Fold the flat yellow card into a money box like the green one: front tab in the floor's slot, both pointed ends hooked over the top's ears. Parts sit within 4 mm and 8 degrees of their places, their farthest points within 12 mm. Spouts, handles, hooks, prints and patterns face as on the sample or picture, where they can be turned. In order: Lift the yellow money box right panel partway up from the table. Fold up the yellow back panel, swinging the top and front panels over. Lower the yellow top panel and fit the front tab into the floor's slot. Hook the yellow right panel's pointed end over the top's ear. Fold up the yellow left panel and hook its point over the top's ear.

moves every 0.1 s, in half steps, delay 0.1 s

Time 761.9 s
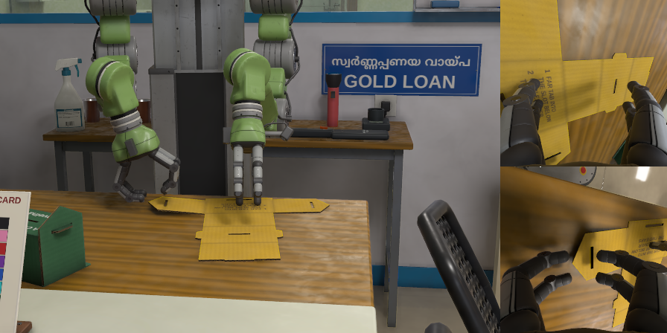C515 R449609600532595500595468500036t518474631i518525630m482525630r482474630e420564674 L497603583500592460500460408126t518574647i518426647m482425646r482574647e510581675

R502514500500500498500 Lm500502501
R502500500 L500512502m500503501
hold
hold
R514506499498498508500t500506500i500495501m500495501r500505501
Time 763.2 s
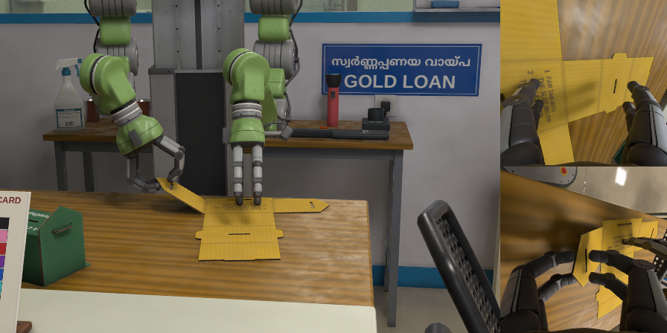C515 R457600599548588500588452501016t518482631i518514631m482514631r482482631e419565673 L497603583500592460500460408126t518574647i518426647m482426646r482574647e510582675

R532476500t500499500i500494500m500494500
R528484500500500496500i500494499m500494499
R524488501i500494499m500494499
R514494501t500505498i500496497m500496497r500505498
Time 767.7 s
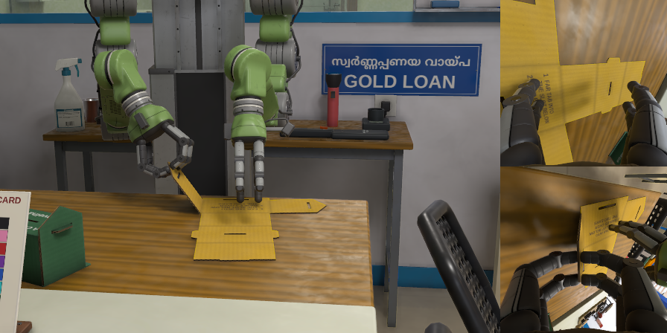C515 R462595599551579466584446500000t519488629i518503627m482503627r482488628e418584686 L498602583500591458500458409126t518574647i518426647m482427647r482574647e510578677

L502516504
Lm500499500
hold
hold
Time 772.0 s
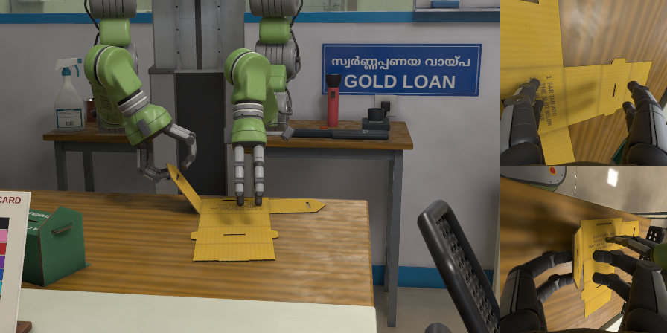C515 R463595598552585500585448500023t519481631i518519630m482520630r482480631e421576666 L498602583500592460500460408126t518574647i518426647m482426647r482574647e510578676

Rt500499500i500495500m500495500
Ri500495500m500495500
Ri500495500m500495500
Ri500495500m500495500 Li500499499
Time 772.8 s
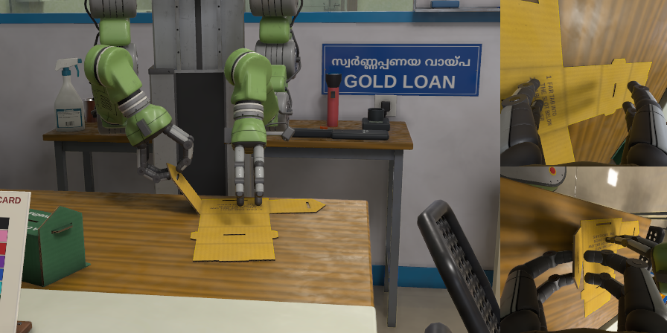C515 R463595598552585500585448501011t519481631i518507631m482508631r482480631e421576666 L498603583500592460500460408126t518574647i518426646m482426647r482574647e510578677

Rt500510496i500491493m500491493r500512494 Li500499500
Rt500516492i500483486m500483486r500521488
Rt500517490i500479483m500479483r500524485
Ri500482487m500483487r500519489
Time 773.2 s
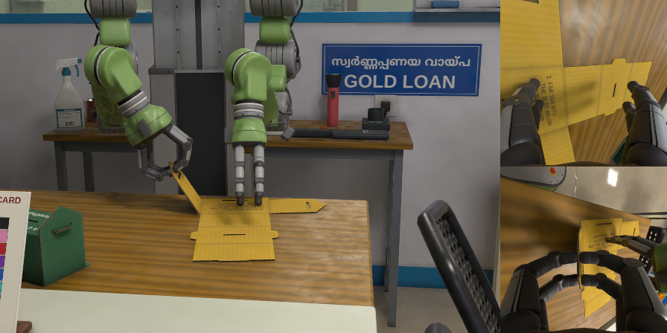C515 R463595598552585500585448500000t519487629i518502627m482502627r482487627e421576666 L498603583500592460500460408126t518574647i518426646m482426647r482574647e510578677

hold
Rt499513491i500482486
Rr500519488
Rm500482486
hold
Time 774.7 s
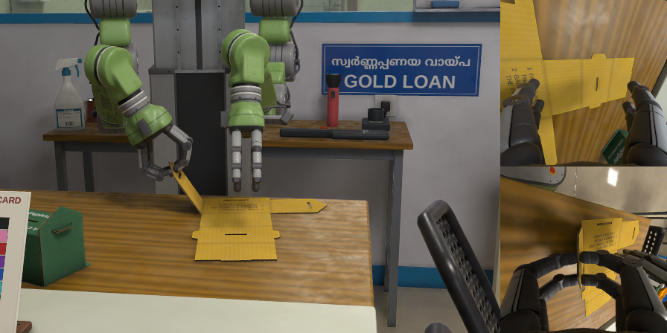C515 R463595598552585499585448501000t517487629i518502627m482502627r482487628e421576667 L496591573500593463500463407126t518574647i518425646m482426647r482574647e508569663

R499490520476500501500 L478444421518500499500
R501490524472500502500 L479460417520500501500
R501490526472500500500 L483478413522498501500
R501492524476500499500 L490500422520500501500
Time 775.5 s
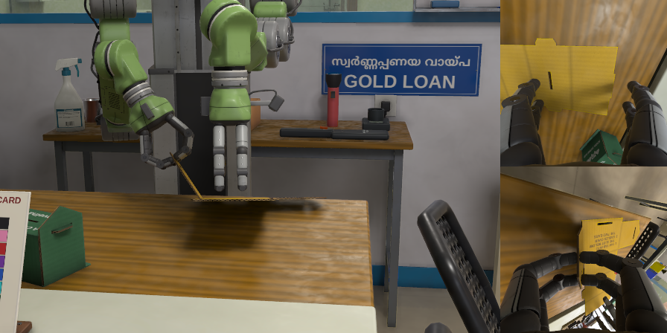C515 R463592605552582474586451516000t517487629i518502627m482502627r482487628e419584684 L490582543501600491501491400126t518574647i518426646m482426647r482574647e502532624

hold
L502504504
L504526506
R500500502 L507548510498500500500
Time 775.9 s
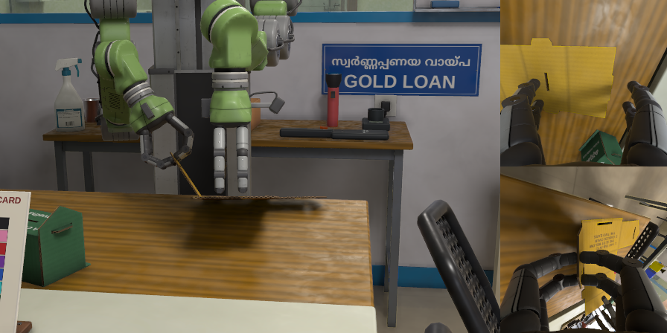C515 R463592605552581474585451516000t517487629i518502627m482502627r482487628e419584684 L490583542500599490501490401126t518574647i518426646m482426647r482574647e502533624

L505546518
R500502502 L501526522498500500500
R500504492510498501500 L499508522492500500500
R499506482524500501500t502513490i499482486m499482486r499519488 L501500522484500501500
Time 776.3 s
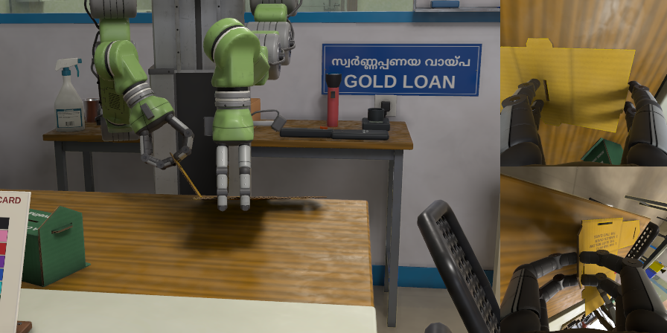C515 R463592605552581474585451516000t517487629i518502627m482502627r482487628e419584685 L491591545500599489501489401126t518574647i518426646m482426647r482574647e503540628

R501508476530500500500i499482486m499483486r499519487 L501512520476500501500
R501510474530500500500t501513491i499482486m499482486r499519487 L499530520474500499500
R501510478526500501500t499513492i499482486m499483486r499519487 L499542522478500499500
R501506484520500501500i499482486m499483486r499519487 L499544522482500499500
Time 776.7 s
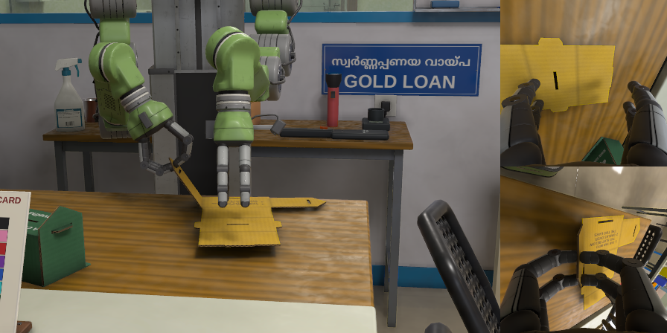C515 R463594601552585491586449506000t520487628i518502627m482502627r482487628e420579673 L491594548500596474501474404126t518574646i518426646m482426647r482575646e504554638

R500504494512500501500i499482485m499483486r499519487 L502534530
Ri499482485m499482486r499519487 L502518540498500500500
Ri499482485m499482486r499519487 L501504554504500502500
Ri499482485m499482486r499519487 L500498568508500500500
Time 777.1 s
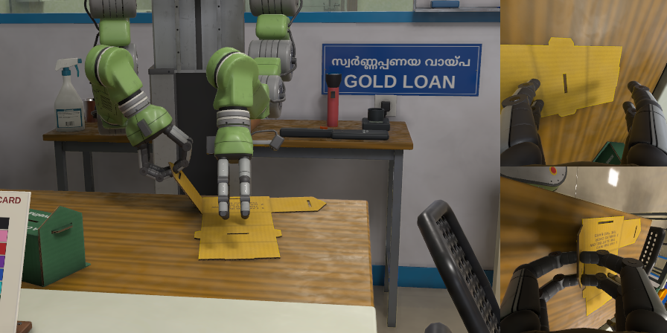C515 R463595599552586500586448501000t518488629i518502628m482502627r482487628e421576667 L491601554501594466501466406126t518574647i518426646m482426647r482574646e505564648

Ri499482485m499482486r499519487 L500502574514500499500
Ri499482485m499482486r499519487 L502510572520500499500
Ri499482485m499482486r499519487 L501516560524500501500
Ri499482485m499482486r499519487 L501520546528500500500
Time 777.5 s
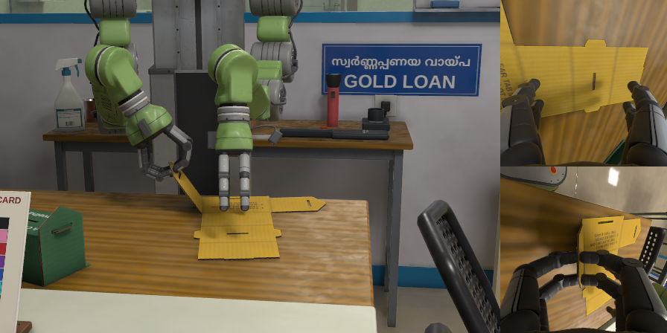C515 R463595599552586500586448501000t518488629i518502628m482502627r482487628e421577667 L491602569500597474501474403126t518574647i518426646m482426647r482574646e506568656

Ri499482485m499482486r499519487 L500526532526500499500
Ri499482485m499482486r499519487 L499526522522500499500
Ri499482485m499482486r499519487 L499512512514500501500
Ri499482485m499482486r499519487 L500494500508500502500
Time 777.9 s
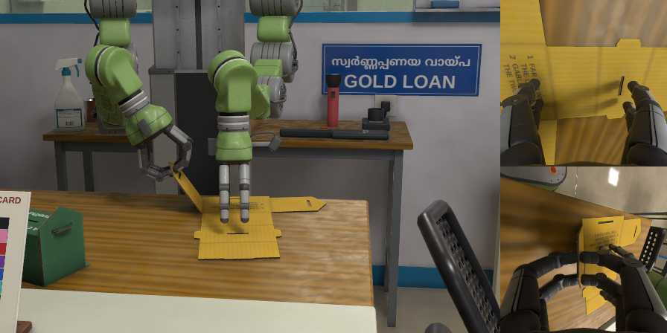C515 R463595599552586500586448501000t518488629i518502628m482502627r482487628e421577667 L491607577500600491501491400126t518574647i518426646m482426647r482574646e505565655

Ri499482485m499482486r499519487 L501466482508500500500
R500498502i499482485m499482486r499519487 L500442466510500499500
R500496504496500500500i499482485m499482486r499519487 L501430450510500499500
R501494510488500501500i499482485m499482486r499519487 L501432444512500499500
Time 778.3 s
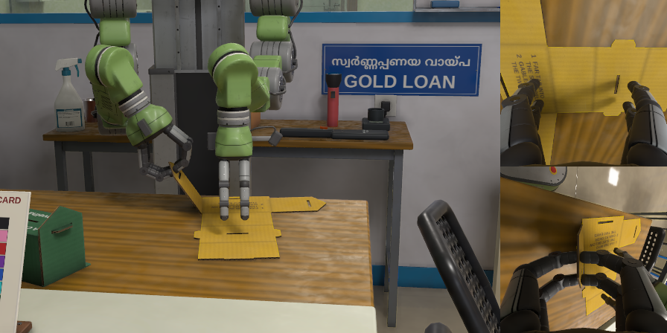C515 R463595599551586500586449501000t518488629i518502628m482502627r482487628e421577667 L491602573500600498501498400126t518574647i518426646m482426647r482574646e505558648

R501492518478500501500i499482485m499482486r499519487 L501444440510500499500
R499488526472500500500i499482485m499482486r499519487 L499462442506500500500
R500488530470500500500i499482485m499482486r499519487 L500480460504500500500
R501490526472500500500i499481485m499482486r498519487 L499494480506500500500
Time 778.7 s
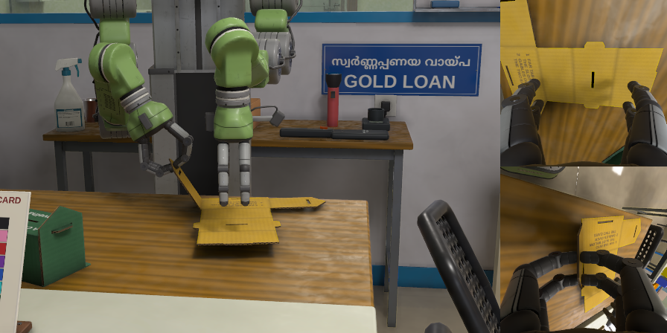C515 R462594601552585488586449508000t518488629i518502628m482502627r482487628e420580675 L491591561500600506501506400126t518574647i518426646m482426647r482574646e503541632

R501492520480500501500i499481485m499482486r498519487 L500504498506500502500
R501494512488500501500i499482484m499482485r498519486 L500506508506500502500
R500498506494500500500i499481484m499482485r498519486 L502506508504500500500
Ri499481484m499482485r498519486
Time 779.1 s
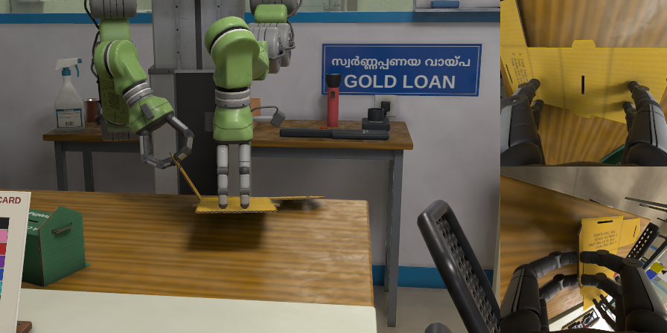C515 R462592605552582475586451516000t518488629i518502628m482502627r482487628e419584684 L491590559500599512501512401126t518574647i518426646m482426647r482574646e503536628

Ri499481484m498482485r498519486
Ri499481484m498482485r498519486
Ri498481484m498482485r498519486 L500494504
Ri498481484m498482485r498519486 L500482500
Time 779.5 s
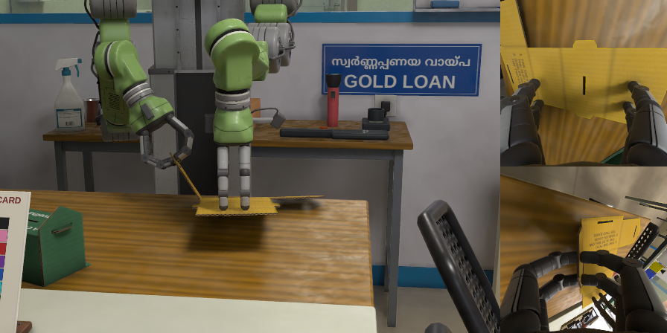C515 R462592605552581474585451516000t518488629i518502628m482502627r482487628e419584684 L491591559500599512501512401126t518574647i518426646m482426647r482574646e503536627

Ri498481484m498482485r498519486 L500470494
Ri498481484m498482485r498519486 L501464478492500500500
Ri498481484m498482485r498519486 L502468462484498501500
R500498504496500500500i498481484m498482485r498519486 L503482454478498499500
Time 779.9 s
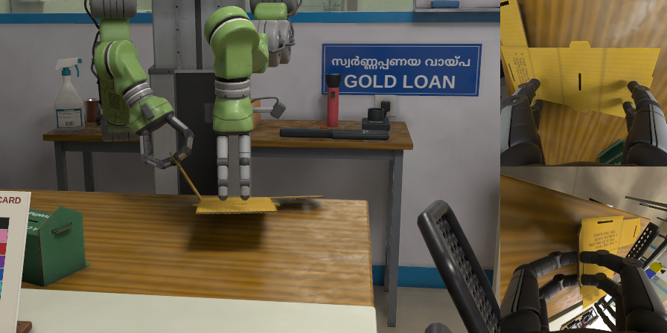C515 R462592605552581474585451516000t518488629i518502628m482502627r482487628e419584684 L491585555500600509501509400126t518574647i518426646m482426647r482574646e503533626

R500498506494500500500i498481484m498482485r498519486 L503496452474498499500
R500498508494500500500i498481484m498482485r498519486 L502502460476498501500
R500498508496500500500i498481484m498482485r498519486 L502502470482498501500
R500498504496500500500i498481484m498482485r498519486 L501502486490500499500
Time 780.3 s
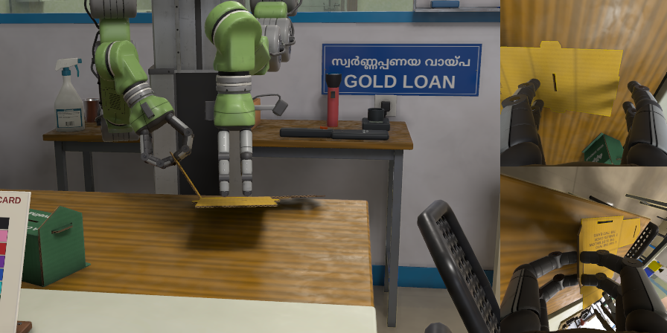C515 R462592606552580471585451518000t518488629i518502628m482502627r482487628e418585686 L492584545500600493503493400126t518574647i518426646m482426647r482574646e503535625

Ri498481484m498482485r498519486
Ri498481484m498482485r498519486 L500500502498500500500
Ri498481484m498482485r498519486 L500498502
Ri498481484m498482485r498519486 L500504504
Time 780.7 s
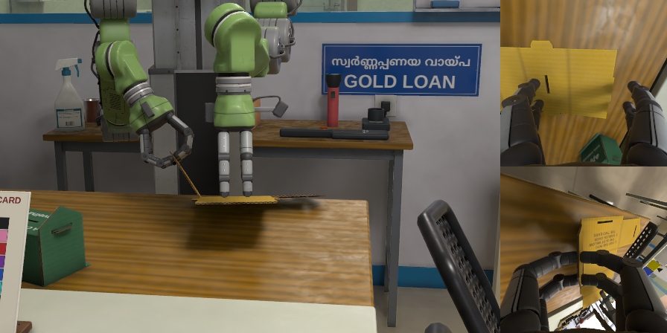C515 R462591606552580470585451518000t518488629i518502628m482502627r482487628e418585687 L492585543500599490503490401126t518574647i518426646m482426647r482574646e503537625

R502500504t501512492i498481484m498482485r498519486 L500530504502500500500
Ri498481484m498482485r498519486 L498552506504500500500
R500500502t500512493i498481484m498482485r498519486 L499546510504500500500
Rt499512493i498481484m498483485r498519486 L501524514504500500500
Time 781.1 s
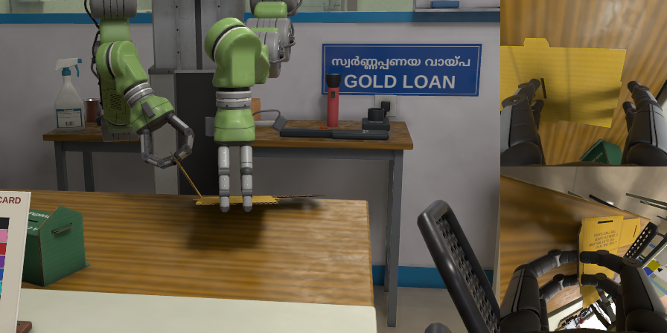C515 R463592606552580471585451518000t520487629i518502627m482502627r482487628e418585688 L492592544500600492503492400126t518574647i518426646m482426647r482574646e503538625

R500500500502500500500i498481484m498483485r498519486 L501508514
R500500500504500502500i498481484m498482486r498519486 L501500512
R500502492510500501500i498481484m498482486r498519486 L501496510
R501504484518500501500i498481484m498482486r498519486 L500492508
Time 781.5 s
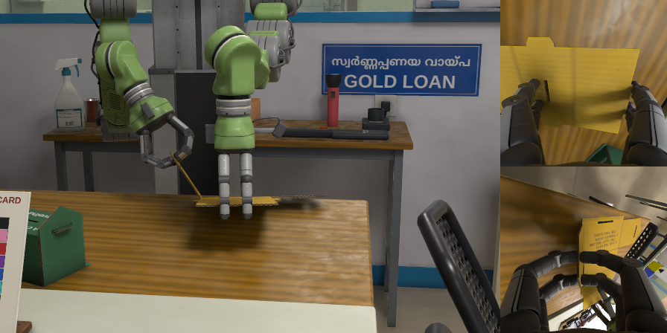C515 R462592606552581472585451517000t519487629i518502627m482502627r482487628e418585686 L492594546501600493502493400126t518574647i518426646m482426647r482574646e503541626

R501508478524500501500i498481484m498482486r498519486 L500494508498500500500
R501510476528500500500i499481484m498482485r498519486 L499496512
R501510476528500500500i499481484m498483485r498520486 L499496516496500500500
R501510480526500501500i499481484m499483485r498520486 L499496520494500500500r500498501
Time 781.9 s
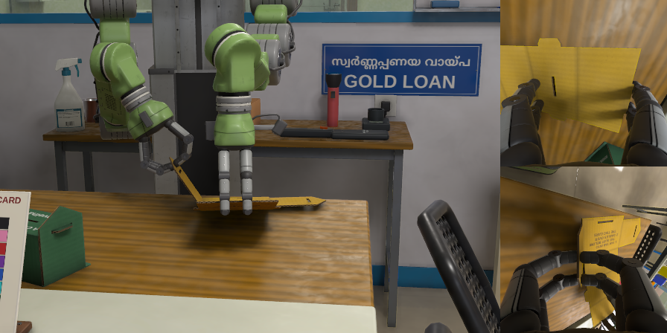C515 R463594602552585489585449507000t519488629i518502627m482502627r482487628e420581676 L491593548500600492503492400126t518575646i518426646m482426647r482576646e503543628

R499506488516500501500i499481484m499482485r498520486 L499502522492500500500t500498501
Ri499481484m499482485r498520486 L499508520490502501500r500497501
Ri499481484m499482485r499519486 L501508516492502500500t500496501r500495502
Ri499481484m499482485r499520485 Lt500495502
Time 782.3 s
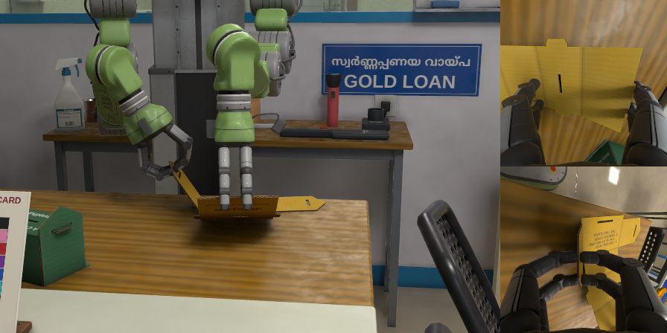C515 R463595600552586498586448502000t519487629i518502627m482502627r482487628e421577668 L491593551500599485503485401126t519577645i518426646m482426647r482578645e504549634

Ri499481484m499482485r499520485 Lt500495502r500493503
Ri499481484m499482485r499519485 Lt500495502
Ri499481484m499482485r499520485 Lt499495502r500493503
Ri499481484m499482485r499520485 Lt499495502r500493503
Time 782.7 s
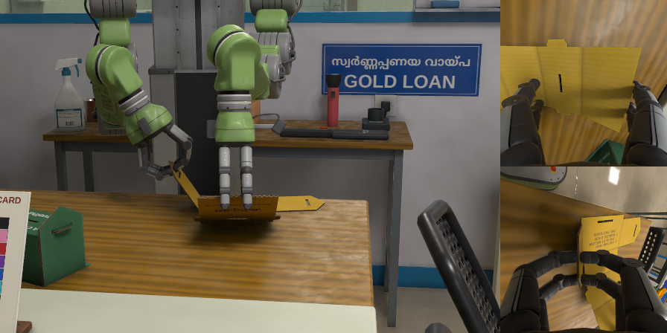C515 R463595600552586498586448502000t519487629i518502627m482502627r482487628e421577668 L492593551500599484503484401126t519575646i518426646m482426647r482576646e504551635

Ri499481484m499482485r499520485 Lt499495502r500493503
Ri499481484m499482485r499520485 Lr500493503
Ri499481484m499482485r499520485 Lt500495502r500493502
Ri499481484m499482485r499520485 Lr500493502
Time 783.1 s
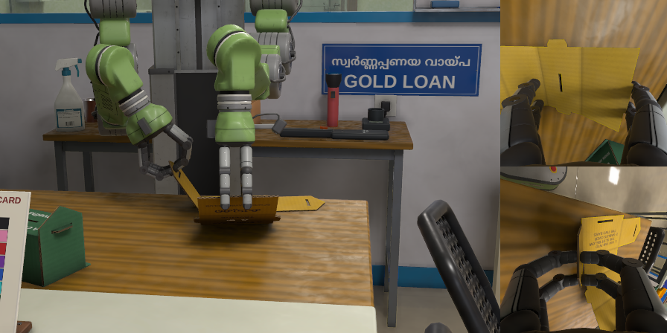C515 R463595600552586498586449502000t519487629i518502627m482502627r482487628e421577668 L492593551500599484503484401126t518574647i518426646m482426647r482575646e504551635

Ri499481484m499482485r499520485
Ri499481484m499482485r499520485
Ri499482484m499482485r499520485
Ri499482485m499482485r499520485 L498506504500500498500t500497501
Ri499482485m499482485r499520485 L498518508494500498500
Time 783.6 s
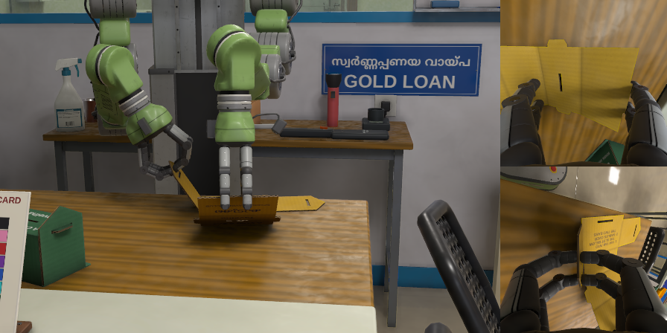C515 R463595600552586498586449502000t519487629i518502627m482502627r482487628e421577668 L492593551500599484503484401126t518573647i518426646m482426647r482573647e504551635

Ri499482485m499482485r499520485 L499528512488502501500
L499532516484502501500t500497501r500495502
R502502500 L499532520484502499500
L498532530484502499500r500492504
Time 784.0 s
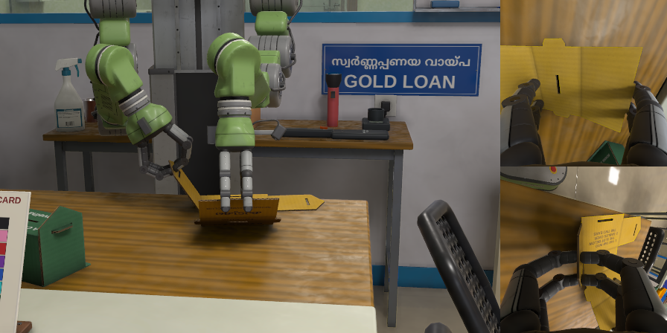C515 R463595600552586499586448502000t519488628i518502627m482502627r482487628e421577668 L492597552500597475503475403126t519576646i518426646m482426647r482576645e504558640

Rt500511495i499482486m499482485r499520485 L496530544488502499500t499492503r500489505
L497516560498502498500t499492503
L498504570506502500500r500491503
Re500500502 L500506572514500499500e504518532
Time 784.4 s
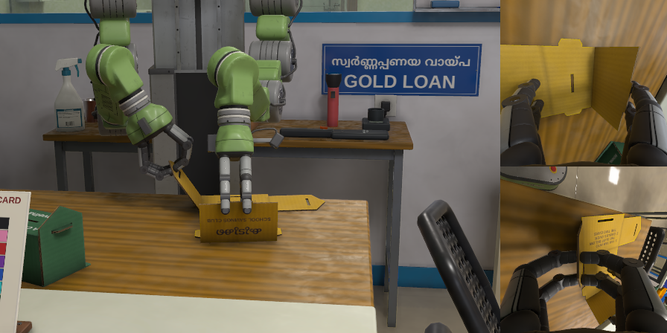C515 R463595600551586498586449502000t519487628i518502627m482502627r482487628e421577668 L491601560501594467503467406126t518572647i518426646m482426647r482573647e505568652

L500512568520500499500e501508520
Re500502502 L499518556526500501500t500500501r500497501e500494504
L500524544530502500500t500501500r500498501e500486492
L502532532528502500500t500502500r500499501
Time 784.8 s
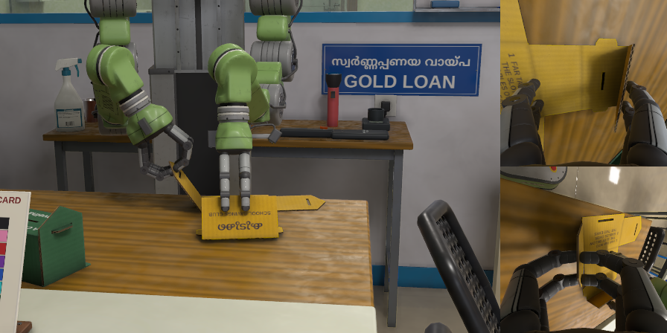C515 R463595600552586498586449503000t519487629i518502627m482502627r482487628e421577669 L491603574501598478503478402126t518570648i518426646m482426647r482570648e506570658

L501528520520500499500t500501499r500499500
L499516510514500499500t500501499
L500492498510500499500r500498500
L501460480508500502500t501500500
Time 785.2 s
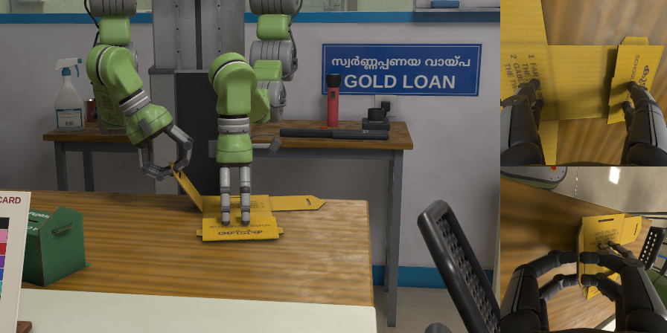C515 R463595599552586498586449503000t519487629i518502627m482502627r482487628e421577669 L491608579501600493502493400126t518573647i518426646m482426647r482573647e505568655

R500498502498500500500 L500436462510500501500t501501500r500499501
R500496506494500500500 L501426448512500499500
R499494512486502501500 L501430442512500499500t500501500r500501500
R499490522476502501500t499511494i499482486m499482484r499520484 L501446440508500500500
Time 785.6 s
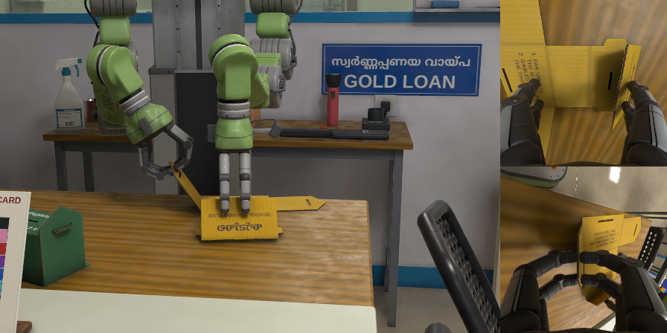C515 R463595600552586496586449504000t519487629i518502627m482502627r482487628e420578670 L491597571500600501502501400126t519574647i518426646m482426647r482572648e504556644

R500486528470500500500 L501462446506500500500r500502499
R502486530468498500500 L500480464506500500500
R501490526472500500500 L501494486506500502500
R501494518480500499500 L502504502506500502500
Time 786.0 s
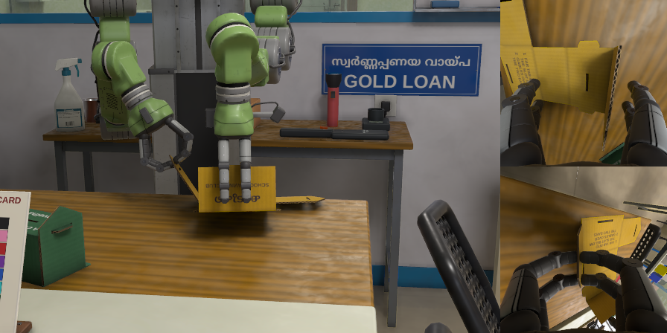C515 R463593604552583479586450513000t518487629i518502627m482502627r482487628e419582681 L491589560500600508502508400126t519574647i518426646m482426647r482573647e503541630

R501496512488500501500 L500504508506500500500
hold
L500500504
L500500504
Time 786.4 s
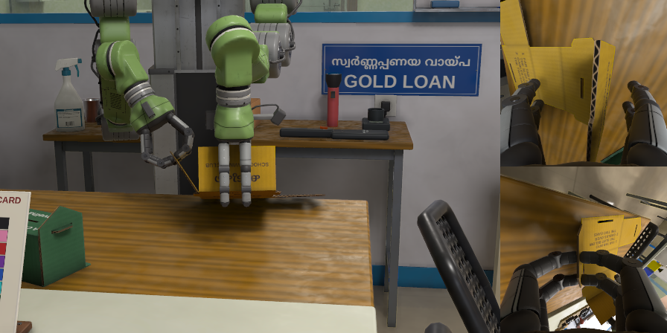C515 R463592606552580471586452518000t518487629i518502627m482502627r482487628e418584688 L491590561500599512502512401126t519574647i518426646m482426647r482574647e503539629

hold
Re500502498 L501498510e502492504
Re500504498 L504496532502498500500e503496520
R500500502e500504498 L505494548504498500500e506496532
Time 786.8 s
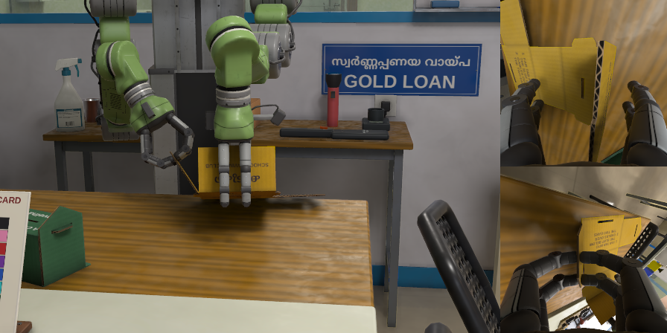C515 R463592606552580471586451518000t518487629i518502627m482502627r482487628e418584688 L491590561500599512502512401126t519574647i518426646m482426647r482574647e503539629

R500502500504500500500 L502488542506498502500
R500502494508500502500 L502484530
R501506484518500501500 L501494524504500500500
R501510478526500501500 L499508524
